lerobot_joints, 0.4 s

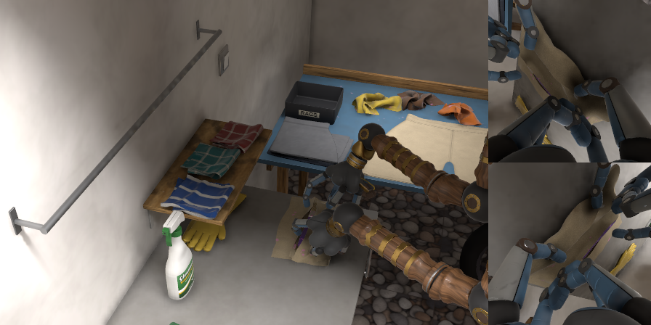R joints 82 -23 -44 107 16 -89 -46, 516 -248 948, 37 38 -85, 92 0 40, 62, tips 0 -22 163, -26 0 109, 0 60 179, 16 0 140. L joints -6 -7 -26 98 11 -58 21, 513 -120 936, 36 -46 -81, -91 1 -41, 65, tips 0 25 172, -27 0 110, 0 -60 179, 15 0 140. Torso joints 670. Base. Camera 279 1205 2206, 26 -76 -59, -95 -32 -1
{"right_j1.pos": 82.4, "right_j2.pos": -22.7, "right_j3.pos": -44.2, "right_j4.pos": 107.3, "right_j5.pos": 16.2, "right_j6.pos": -88.5, "right_j7.pos": -45.7, "right_grip.pos": 32, "right_thumb_x.pos": 0.0, "right_thumb_y.pos": -21.8, "right_thumb_z.pos": 163.2, "right_index_x.pos": -26.4, "right_index_y.pos": 0.1, "right_index_z.pos": 109.3, "right_middle_x.pos": -0.3, "right_middle_y.pos": 59.6, "right_middle_z.pos": 178.7, "right_ring_x.pos": 16.5, "right_ring_y.pos": 0.1, "right_ring_z.pos": 140.4, "left_j1.pos": -5.9, "left_j2.pos": -7.4, "left_j3.pos": -25.5, "left_j4.pos": 97.9, "left_j5.pos": 10.6, "left_j6.pos": -58.2, "left_j7.pos": 21.1, "left_grip.pos": 33, "left_thumb_x.pos": 0.0, "left_thumb_y.pos": 24.9, "left_thumb_z.pos": 172.3, "left_index_x.pos": -26.7, "left_index_y.pos": -0.1, "left_index_z.pos": 110.2, "left_middle_x.pos": -0.1, "left_middle_y.pos": -59.7, "left_middle_z.pos": 179.0, "left_ring_x.pos": 15.3, "left_ring_y.pos": 0.4, "left_ring_z.pos": 139.7, "t1.pos": 670.3, "forward.pos": 0.0, "left.pos": 0.0, "turn_left.pos": 0.0}

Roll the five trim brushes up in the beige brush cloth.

{"right_j1.pos": 82.7, "right_j2.pos": -21.5, "right_j3.pos": -45.7, "right_j4.pos": 106.1, "right_j5.pos": 16.9, "right_j6.pos": -87.6, "right_j7.pos": -44.5, "right_grip.pos": 33, "right_thumb_x.pos": 0.0, "right_thumb_y.pos": -24.7, "right_thumb_z.pos": 165.5, "right_index_x.pos": -26.1, "right_index_y.pos": 0.0, "right_index_z.pos": 113.4, "right_middle_x.pos": -0.2, "right_middle_y.pos": 59.5, "right_middle_z.pos": 178.7, "right_ring_x.pos": 23.5, "right_ring_y.pos": 0.1, "right_ring_z.pos": 129.5, "left_j1.pos": -5.9, "left_j2.pos": -6.2, "left_j3.pos": -25.6, "left_j4.pos": 96.4, "left_j5.pos": 11.2, "left_j6.pos": -57.8, "left_j7.pos": 21.1, "left_grip.pos": 32, "left_thumb_x.pos": 0.0, "left_thumb_y.pos": 22.9, "left_thumb_z.pos": 169.4, "left_index_x.pos": -26.2, "left_index_y.pos": -0.2, "left_index_z.pos": 114.3, "left_middle_x.pos": -0.1, "left_middle_y.pos": -59.5, "left_middle_z.pos": 179.0, "left_ring_x.pos": 21.2, "left_ring_y.pos": 0.3, "left_ring_z.pos": 129.4, "t1.pos": 670.2, "forward.pos": 0.0, "left.pos": 0.0, "turn_left.pos": 0.0}
